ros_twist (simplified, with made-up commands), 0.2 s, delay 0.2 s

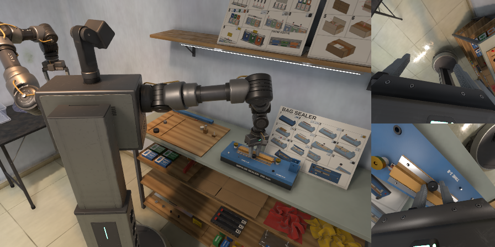R 147 -717 83, 0 0 -100, -28 96 0, 31. L 534 380 358, 0 0 -100, 0 -100 0, 110. Base. Camera -819 -331 864, 86 -2 -52, -3 -100 -1

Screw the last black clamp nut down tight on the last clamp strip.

right_twist: {linear: {x: 0.003, y: 0.000, z: -0.001}, angular: {x: 0.00, y: 0.00, z: 0.03}}
right_gripper: {position: 0.031}
left_twist: {linear: {x: 0.000, y: 0.000, z: 0.000}, angular: {x: 0.00, y: 0.00, z: 0.00}}
left_gripper: {position: 0.110}
cmd_vel: {linear: {x: 0.000, y: 0.000}, angular: {z: 0.00}}
